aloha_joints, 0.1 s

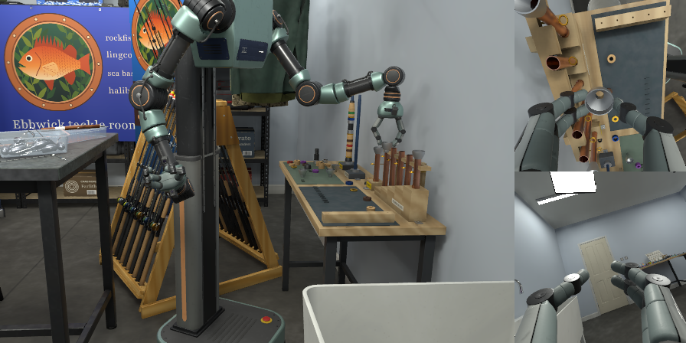R joints -41 7 69 67 103 81, 80 -489 225, 29 -84 45, -86 -44 -27, 31, tips 0 -25 145, 12 23 147, -12 23 147. L joints 31 0 78 2 -110 17, 564 229 247, -3 -4 -100, -96 -28 3, 31, tips 0 25 145, 12 -25 147, -12 -22 146. Torso joints 905. Base. Camera 795 -1437 496, -40 89 -22, 91 41 1
[0.538, -0.001, 1.353, 0.037, -1.916, 0.292, 0.25, 0.000, 0.025, 0.145, 0.012, -0.025, 0.147, -0.012, -0.022, 0.146, -0.709, 0.117, 1.211, 1.177, 1.796, 1.412, 0.24, 0.000, -0.025, 0.145, 0.012, 0.023, 0.147, -0.012, 0.023, 0.147, 0.905, 0.000, 0.000, 0.000]

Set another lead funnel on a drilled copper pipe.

[0.684, -0.040, 1.156, -0.018, -1.850, 0.432, 0.13, 0.000, 0.014, 0.142, 0.012, -0.016, 0.144, -0.012, -0.015, 0.144, -0.710, 0.117, 1.211, 1.176, 1.796, 1.413, 0.25, 0.000, -0.025, 0.145, 0.012, 0.024, 0.147, -0.012, 0.023, 0.147, 0.905, 0.000, 0.000, 0.000]
